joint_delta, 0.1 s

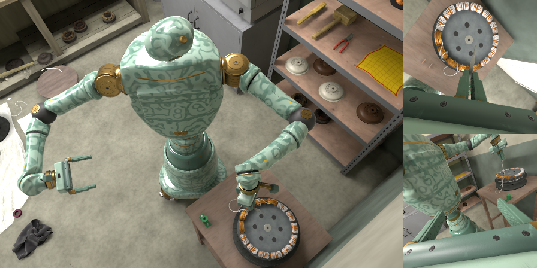R joints 24 72 -25 86 -71 122 -131, 350 -345 320, -23 96 -18, 97 20 -13, 110. L joints 86 48 -81 104 106 -110 -29, 513 256 269, 24 10 -96, 85 -50 16, 7. Torso joints 403. Base. Camera 809 109 1380, -48 -1 -88, 6 100 -5

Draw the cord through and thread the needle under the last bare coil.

R499501500501501499500500 L552529524552566485530493
